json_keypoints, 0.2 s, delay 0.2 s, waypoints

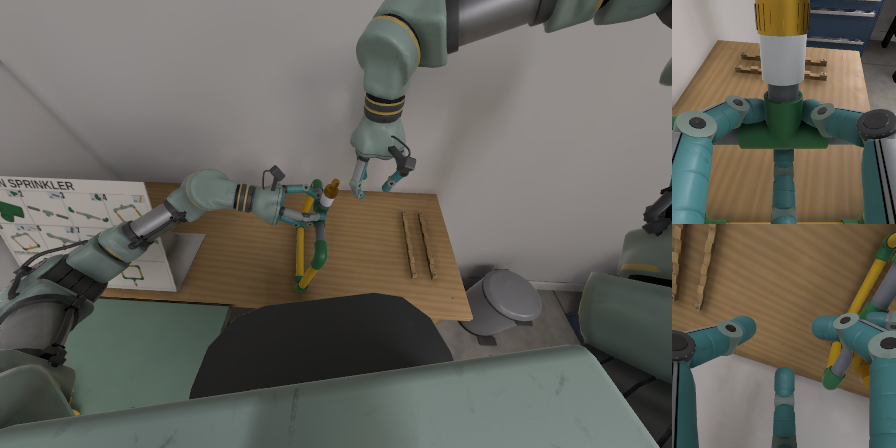R 443 -123 276, 0 0 -100, 28 96 0, 50, tips 0 -33 146, 29 16 146, -28 17 146. L 448 -9 192, -3 -92 -38, -87 -16 46, 30, tips 0 21 146, 19 -11 146, -22 -13 146. Base. Head -7 53. Camera 100 -8 603, 60 -7 -80, -12 -99 0
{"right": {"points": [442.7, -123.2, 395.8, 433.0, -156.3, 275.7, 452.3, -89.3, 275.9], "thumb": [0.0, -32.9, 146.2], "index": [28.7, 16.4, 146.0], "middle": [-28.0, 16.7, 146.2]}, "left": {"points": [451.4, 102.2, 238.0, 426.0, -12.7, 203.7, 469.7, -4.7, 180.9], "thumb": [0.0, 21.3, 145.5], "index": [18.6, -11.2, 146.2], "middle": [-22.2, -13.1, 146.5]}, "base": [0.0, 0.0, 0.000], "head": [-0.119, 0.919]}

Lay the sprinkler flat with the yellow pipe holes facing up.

{"right": {"points": [435.3, -228.1, 346.7, 429.8, -262.8, 226.8, 440.3, -194.1, 226.6], "thumb": [0.0, -33.1, 146.2], "index": [28.7, 16.6, 146.0], "middle": [-28.0, 16.9, 146.2]}, "left": {"points": [446.6, 42.0, 240.2, 429.1, -52.1, 165.9, 459.6, -41.7, 153.6], "thumb": [-1.0, -8.8, 127.5], "index": [-23.5, 8.8, 110.2], "middle": [21.8, 10.0, 109.4]}, "base": [0.0, -0.1, -0.001], "head": [-0.121, 0.919]}
